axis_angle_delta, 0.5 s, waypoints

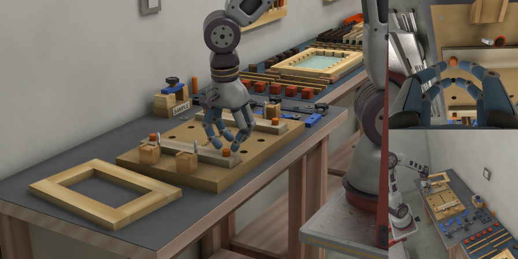R 608 145 46, 1 -10 -99, 100 0 0, 23, tips 18 -19 146, 18 19 146, -18 11 143, -18 -11 143. Base. Camera -60 1215 531, 55 -77 -34, -82 -57 -5

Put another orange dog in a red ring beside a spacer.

position: 6.8 -8.0 2.5; rotation: 0.07 -0.38 -0.92 13.1; gripper: 2.9; thumb: 0.0 -0.3 0.1; index: 0.0 0.3 0.0; middle: 0.0 1.1 0.3; ring: 0.0 -1.2 0.3
base: 0.0 0.0 0.0
